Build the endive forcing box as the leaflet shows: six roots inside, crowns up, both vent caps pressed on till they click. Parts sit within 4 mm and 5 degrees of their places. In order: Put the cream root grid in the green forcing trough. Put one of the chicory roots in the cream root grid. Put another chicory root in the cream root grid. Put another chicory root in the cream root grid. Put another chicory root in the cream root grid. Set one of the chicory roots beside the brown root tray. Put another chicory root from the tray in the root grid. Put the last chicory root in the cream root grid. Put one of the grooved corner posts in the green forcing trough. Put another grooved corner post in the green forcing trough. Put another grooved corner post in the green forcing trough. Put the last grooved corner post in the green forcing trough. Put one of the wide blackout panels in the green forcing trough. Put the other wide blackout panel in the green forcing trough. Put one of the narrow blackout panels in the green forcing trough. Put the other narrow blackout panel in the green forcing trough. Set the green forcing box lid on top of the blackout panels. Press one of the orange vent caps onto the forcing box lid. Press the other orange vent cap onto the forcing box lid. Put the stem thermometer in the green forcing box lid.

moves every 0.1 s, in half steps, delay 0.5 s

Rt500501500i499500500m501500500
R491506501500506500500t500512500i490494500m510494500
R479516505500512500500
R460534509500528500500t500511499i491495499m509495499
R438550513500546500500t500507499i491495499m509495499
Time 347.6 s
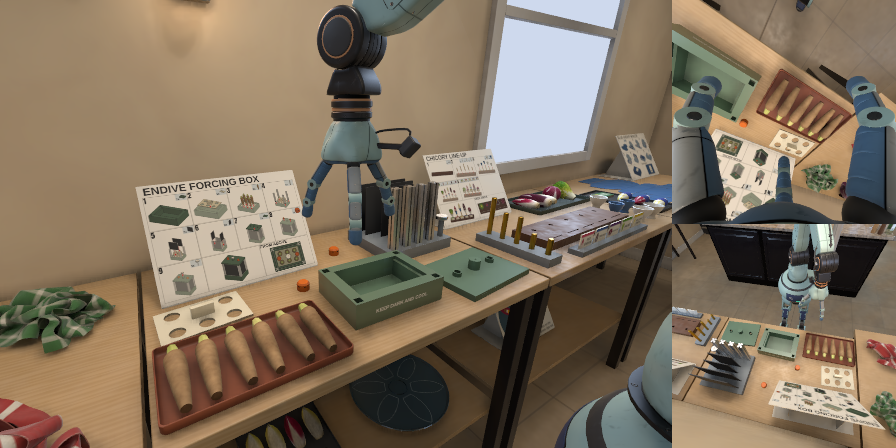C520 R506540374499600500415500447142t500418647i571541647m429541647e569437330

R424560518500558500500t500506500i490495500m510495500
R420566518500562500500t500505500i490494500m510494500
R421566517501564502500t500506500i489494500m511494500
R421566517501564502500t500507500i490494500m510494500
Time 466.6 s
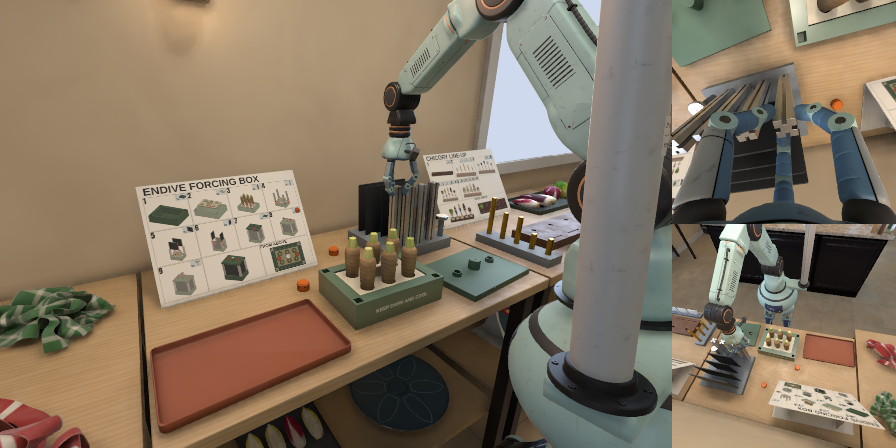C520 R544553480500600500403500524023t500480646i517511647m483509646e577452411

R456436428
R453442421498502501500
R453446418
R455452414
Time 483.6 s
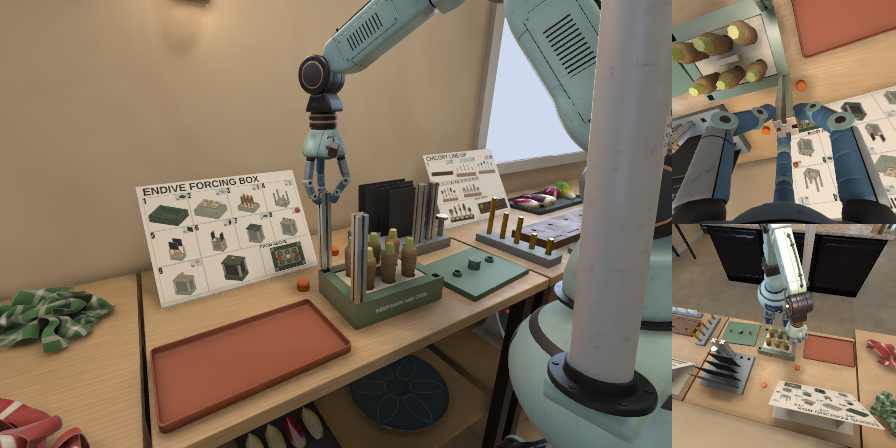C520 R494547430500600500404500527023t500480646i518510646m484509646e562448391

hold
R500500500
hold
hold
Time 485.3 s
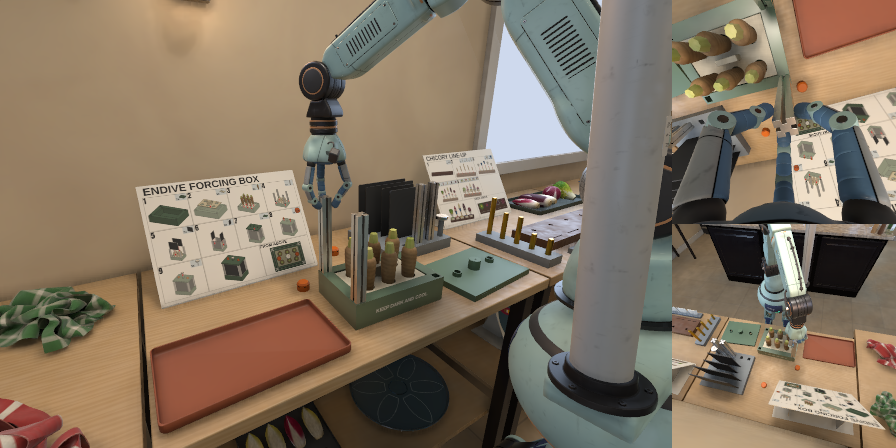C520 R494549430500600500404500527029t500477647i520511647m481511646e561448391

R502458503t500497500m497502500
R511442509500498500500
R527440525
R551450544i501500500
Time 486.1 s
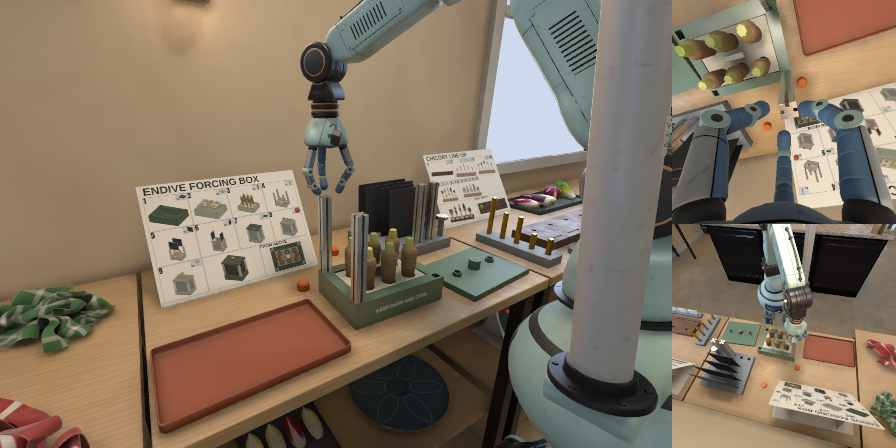C520 R497537433500600500404500526039t500472647i524514647m476514647e566445390

R577502566
R579506566
R579506566
R579506566
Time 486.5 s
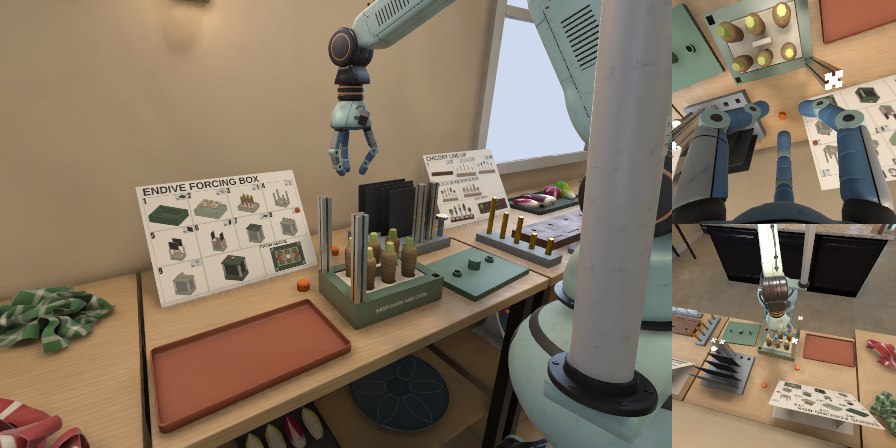C520 R513532446500600500404500526040t500472647i524514647m476514647e574442391

R578508565
R579508566502498499500
R578510565
R577514563
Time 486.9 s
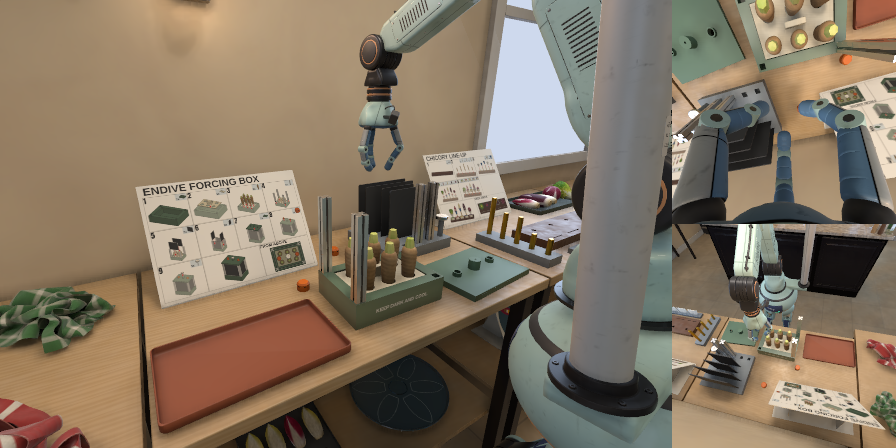C520 R530533461499600500403499526040t500472647i524514647m476514647e579442395

R575522564
R573532561
R561538550
R543542536
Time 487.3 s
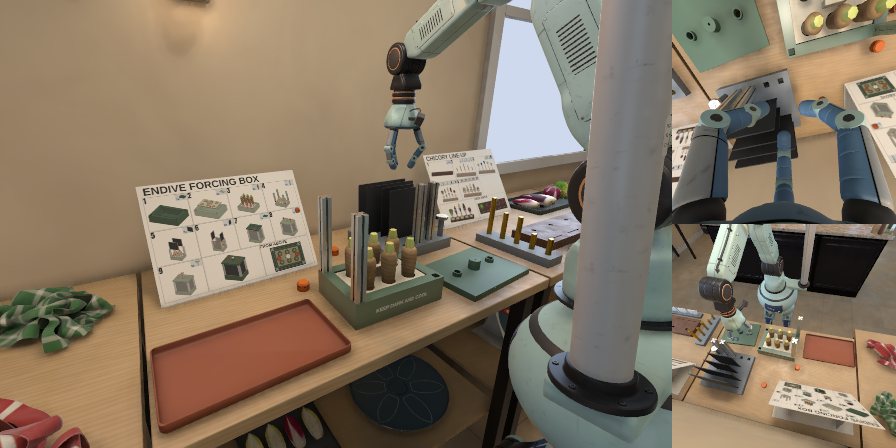C520 R548535475499600500403499524040t500472647i524514647m476514647e582444401

R524536520
R509526506
R503514500500498500500
hold
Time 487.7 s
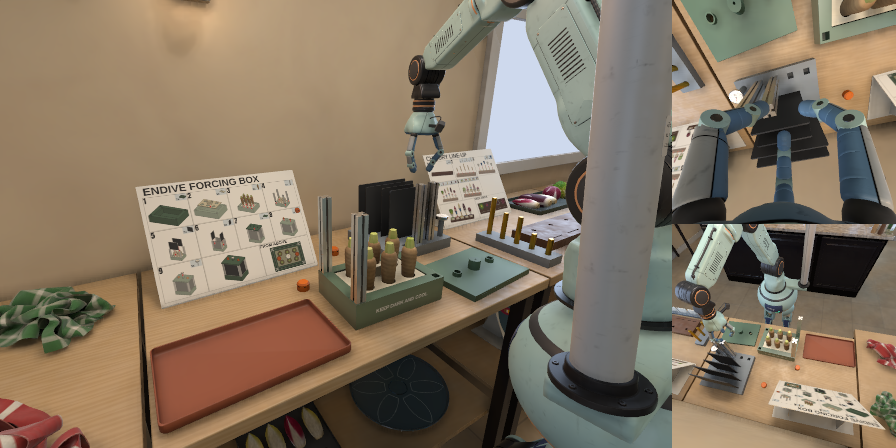C520 R563541488499600500403499525040t500472647i524514647m476514647e585449410

hold
hold
R496512505
R495526511
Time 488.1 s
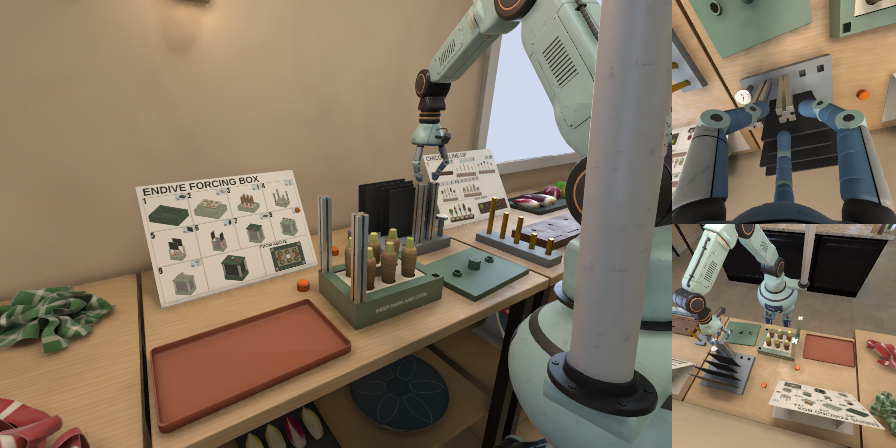C520 R566547491500600500403500524040t500472647i524514647m476514647e586451413

R497536510
R499540508500498500500
R500532503
R500518500
R500506500
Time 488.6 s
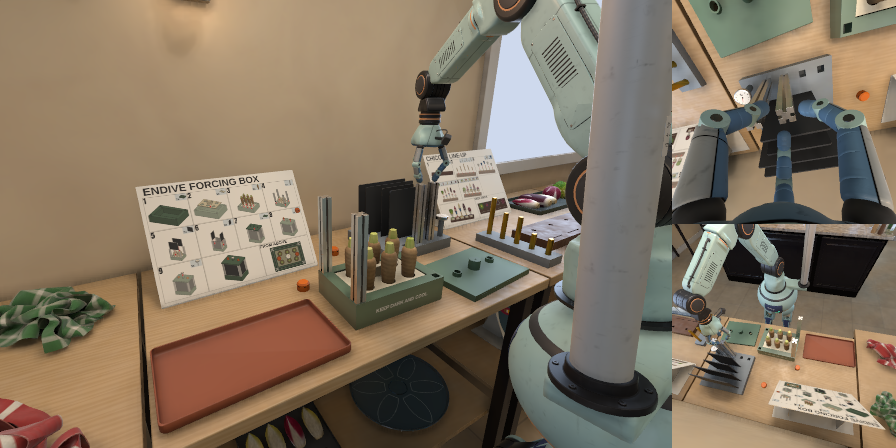C520 R566549492500600500403500524040t500472647i524514647m476514647e585452416

hold
Rt500505500i495498500m505497500
hold
Rt500505500i495498500
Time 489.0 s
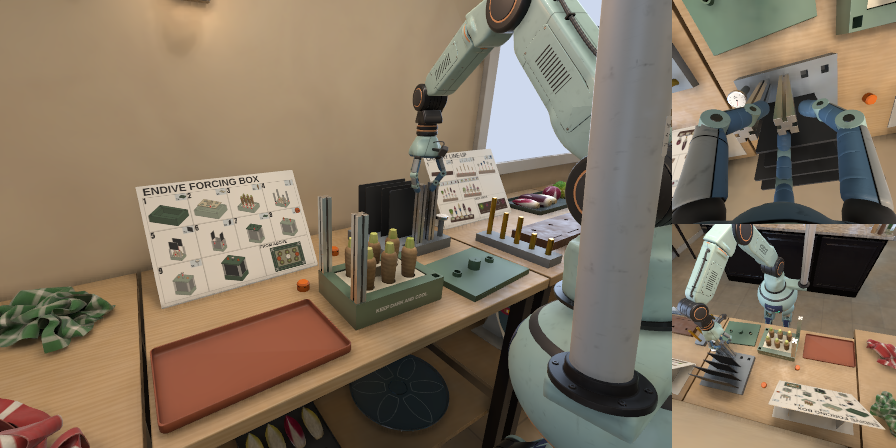C520 R566556493500600500403500523040t500472647i524514647m476514647e585455418

Rt500505500i495497500m505497500
Rt500505500i496497500m505497500
Rt500505500i495497500
Rt500502499i498498499m502499499
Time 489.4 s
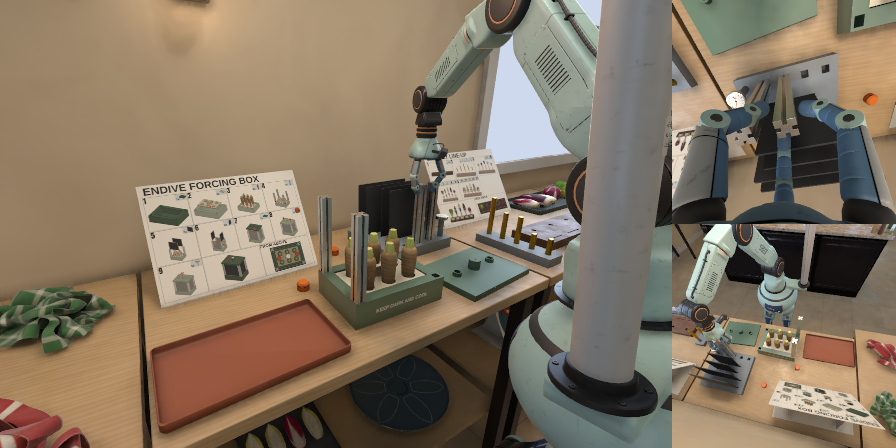C520 R566556493500600500403500523036t500474647i523513647m477513647e585455418

Rt500507496i491494495m509495495
Rt500513494i484490491m516491491
Rt500516492i480488488m519489489
hold
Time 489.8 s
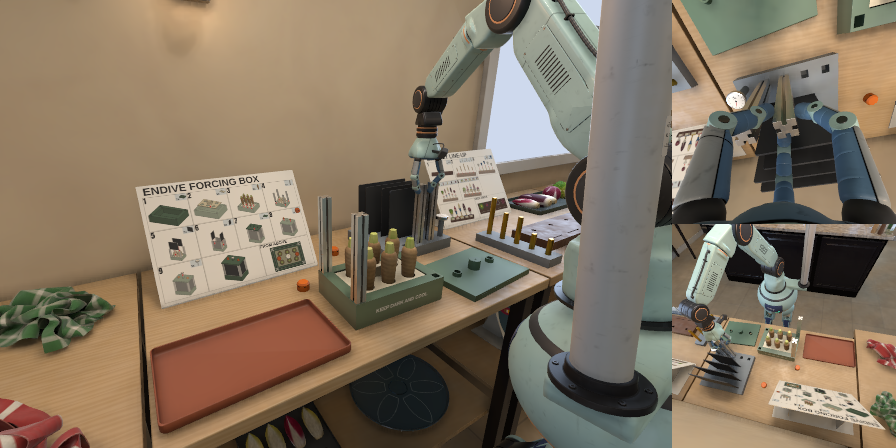C520 R566556493500600500403500523027t500479647i519511647m482511647e585455418

hold
R500482500
R500460500i482487489
R500436500t500510496i488490493m512493494
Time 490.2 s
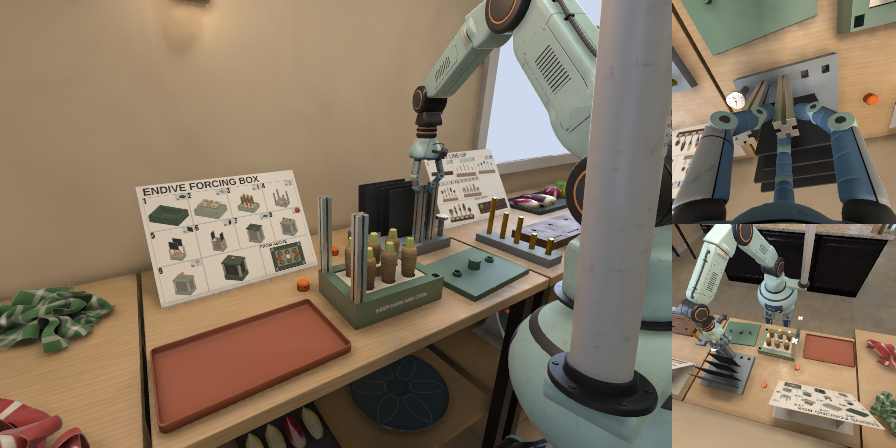C520 R566556493500600500403500523024t500480647i517511647m483510646e585455418

R499420496
R499418478t500512495i486489492m514492493
R496428456500502500500t500514493i484488490m516491491
R493444429t500516492i482487489m518490490
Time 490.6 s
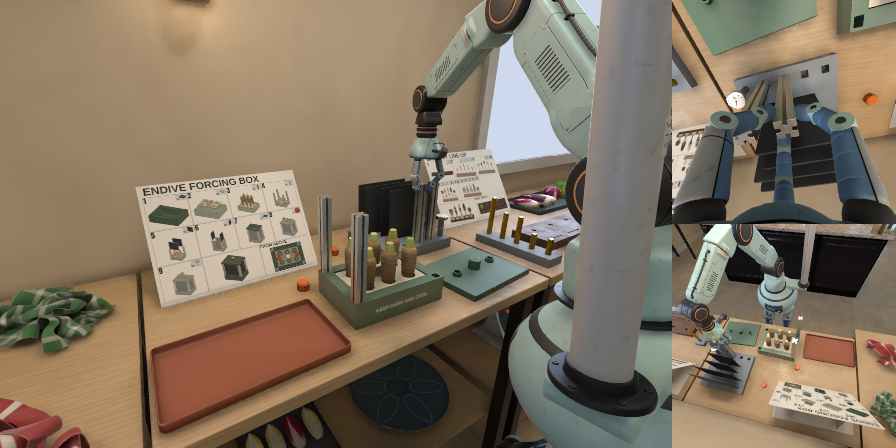C520 R566554493500600500403500523023t500481646i517511646m484509646e585454417

R491460405500502500500
R490474394t500515493
R491484391m517490490
R491490391497502500500
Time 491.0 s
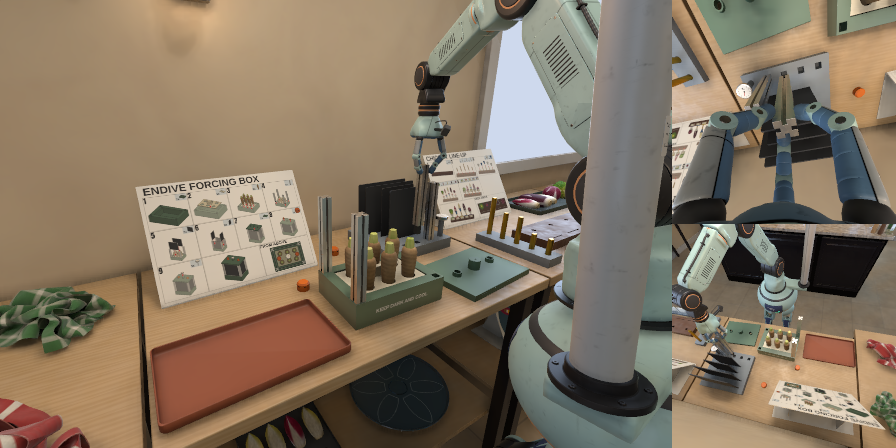C520 R565539491500600500403500523023t500480647i517511646m484509646e586450412

R489494392
R489498392497502500500
R491502391
R492512393500502500500
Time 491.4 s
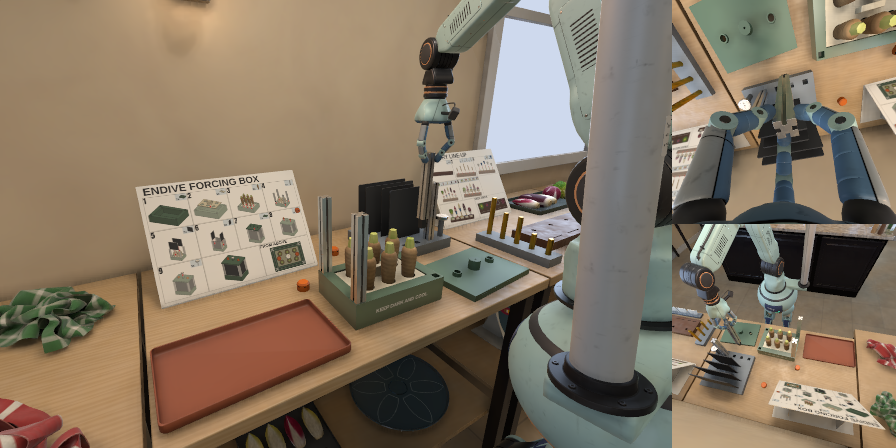C520 R564530469499600501403499524023t500480646i517511646m484509646e590437389

R492524400
R493536421498502501500
R494540447
R496532474
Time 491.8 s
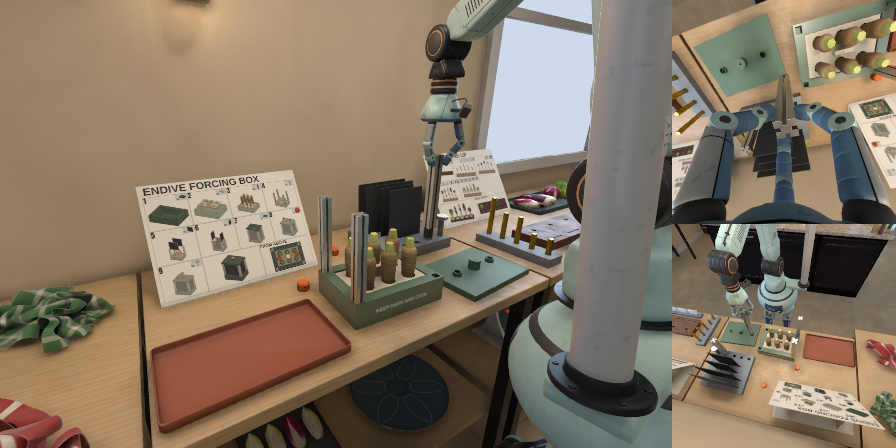C520 R562529446500600501403500526023t500480646i517511646m484509646e596433371

R499520491
R500510497
hold
Ri483486489
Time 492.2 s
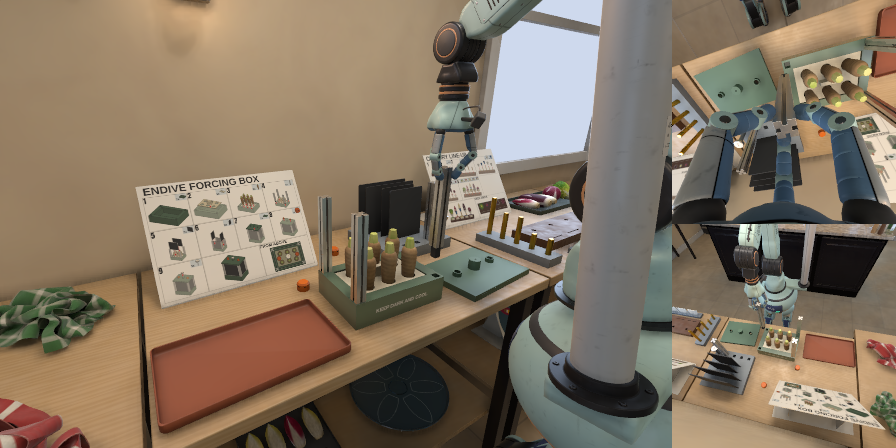C520 R560535426500600501404499527023t500480646i517511646m484509646e602432362

hold
hold
R500500500
R500502500500498500500
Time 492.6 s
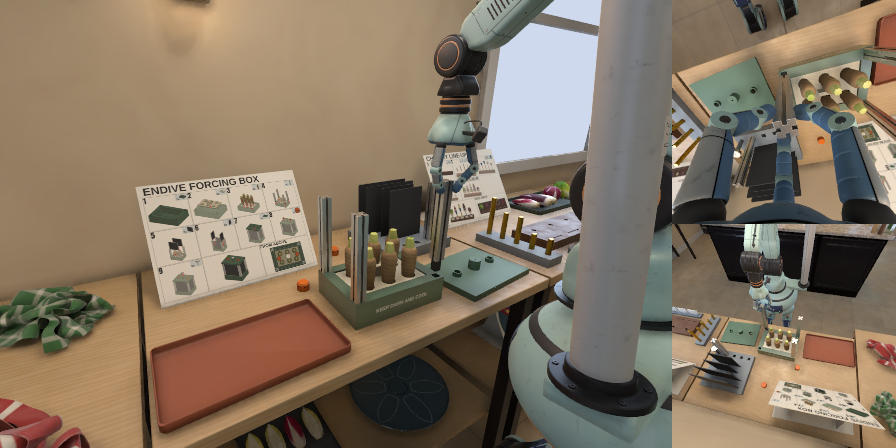C520 R560539424500600501404499527023t500480646i517511646m484509646e602432362

R502506499500496500500
R502508499500496500500
R502506499
R502504499500498500500
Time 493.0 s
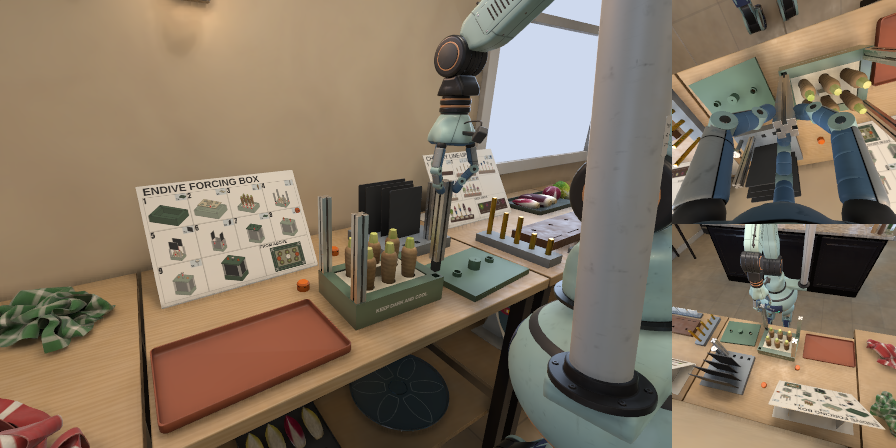C520 R560539424499600500404499527023t500480646i517510646m484509646e602432362

hold
hold
hold
R500502500
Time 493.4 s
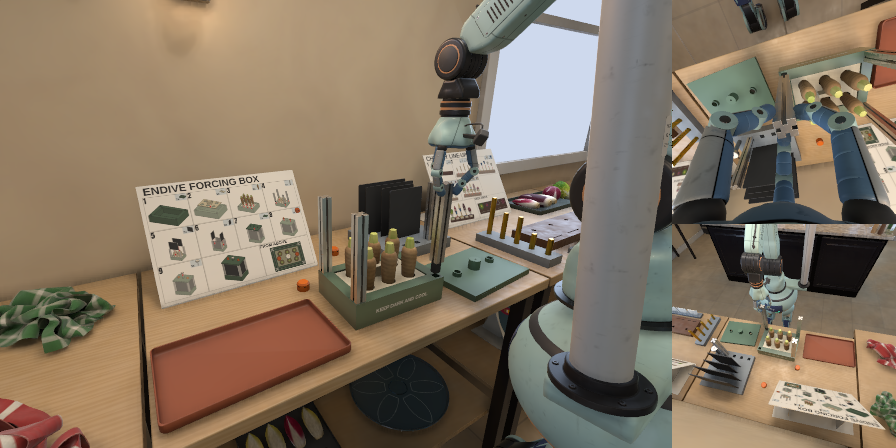C520 R560541424499600500403499525023t500480646i517510646m484509646e602432363

R500506500
R500508500
R500508500
R500510500
R500510500
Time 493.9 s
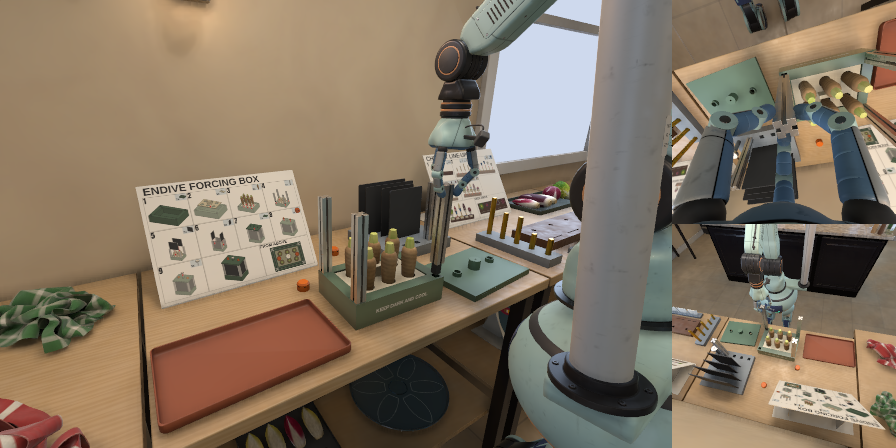C520 R561541424499600500403499524023t500480646i517510646m484509646e602432363

R500510500i483485489m516491491
R500510500
R500510500
R500510500
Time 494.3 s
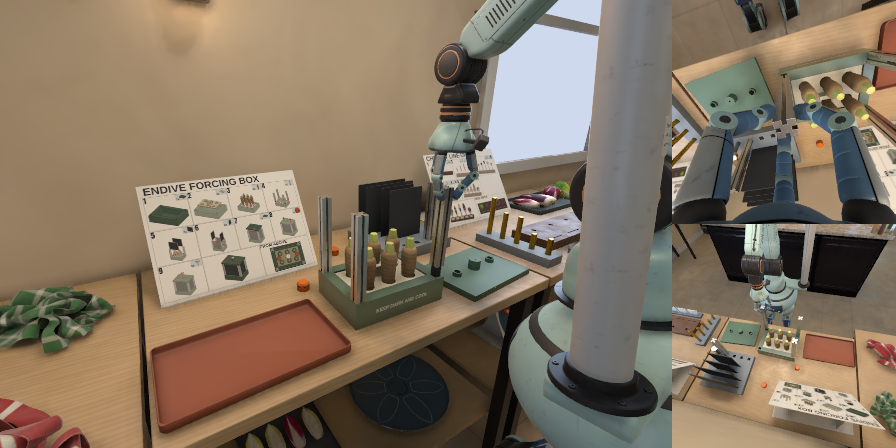C520 R561543424499600500403499524023t500480646i517510646m484509646e601432364

R498510501
R498510501
R500508503
R500508503
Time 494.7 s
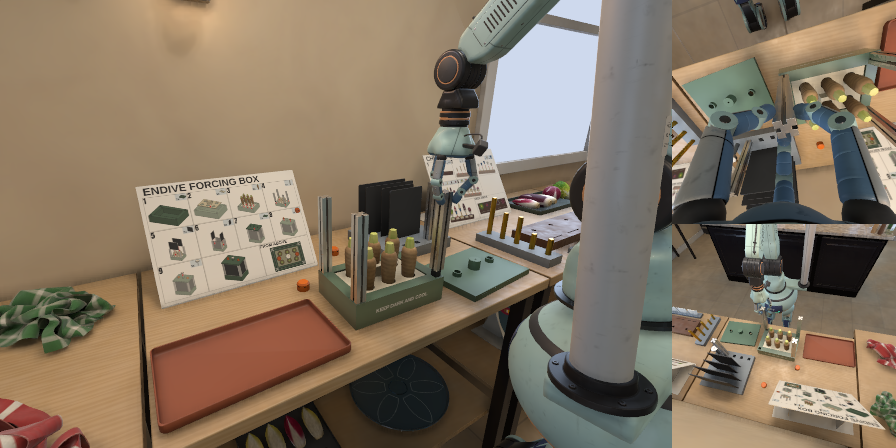C520 R561545424500600500403499524023t500480646i518510646m484509646e600432365

R498510501
R500510500
R500506500
R500502500
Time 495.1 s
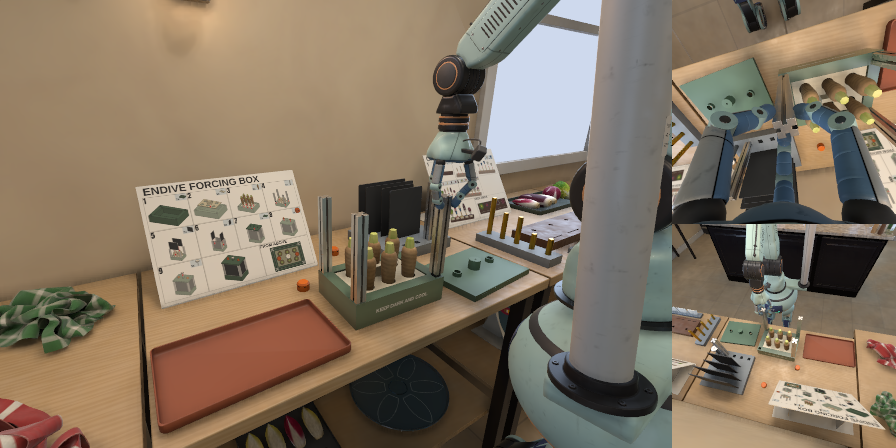C520 R560548424500600500403499524023t500480646i518510646m484509646e599432367

R500502500
hold
R500500500
hold
